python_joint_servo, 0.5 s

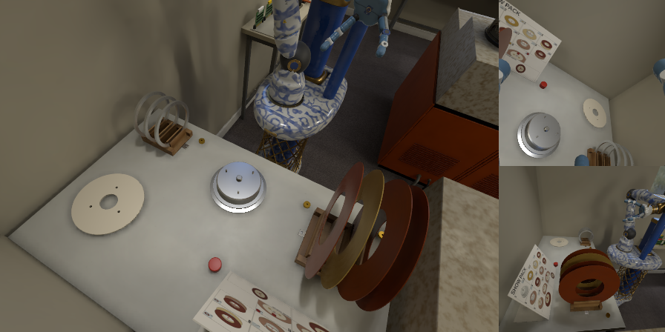R joints -114 -27 -4 129 111 -109 9, 235 180 553, 96 -5 -29, -1 -99 17, 142, tips 0 -82 147, 71 41 147, -71 41 147. Torso joints 580. Base. Camera 850 278 810, -51 -26 -82, -55 83 8
arm.servo_j([-1.997, -0.475, -0.067, 2.249, 1.937, -1.909, 0.160])
arm.gripper.move(0.142)
arm.move_thumb(0.000, -0.082, 0.147)
arm.move_index(0.071, 0.041, 0.147)
arm.move_middle(-0.071, 0.041, 0.147)
torso.move(0.580)
base.move(0.000, 0.000, 0.000)

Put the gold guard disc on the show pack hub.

arm.servo_j([-1.997, -0.474, -0.067, 2.248, 1.937, -1.909, 0.159])
base.move(-0.009, 0.031, 0.103)
